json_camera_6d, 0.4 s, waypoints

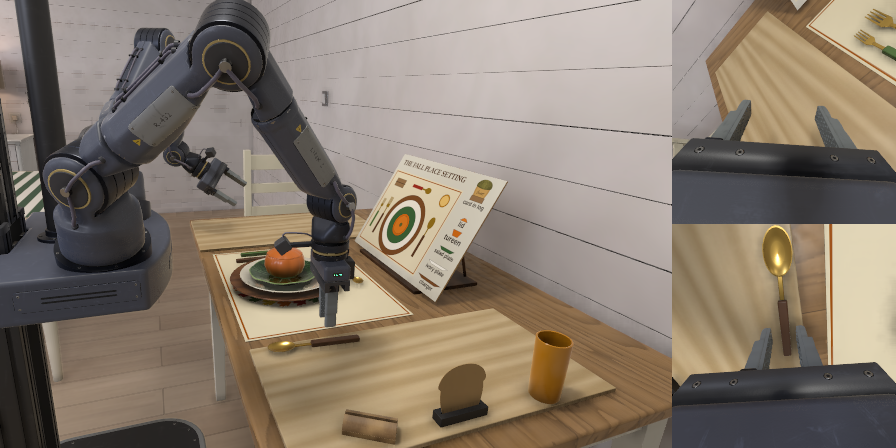R -16 174 861, -4 96 28, -28 -28 92, 29. L -323 -103 1484, 78 52 35, -23 75 -62, 79. Base. Camera 478, 4 -96 -28
{"right": {"position": [-0.016, 0.174, 0.861], "rotation": [-0.960, 0.043, -0.277, -0.278, -0.282, 0.918], "gripper": 0.029}, "left": {"position": [-0.323, -0.103, 1.484], "rotation": [0.588, -0.396, -0.706, -0.231, 0.754, -0.615], "gripper": 0.079}, "base": [0.000, 0.000, 0.000]}

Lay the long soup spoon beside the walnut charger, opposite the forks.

{"right": {"position": [-0.019, 0.221, 0.875], "rotation": [-0.959, 0.044, -0.281, -0.282, -0.277, 0.918], "gripper": 0.029}, "left": {"position": [-0.323, -0.104, 1.484], "rotation": [0.588, -0.396, -0.705, -0.230, 0.754, -0.615], "gripper": 0.079}, "base": [0.000, 0.000, 0.000]}
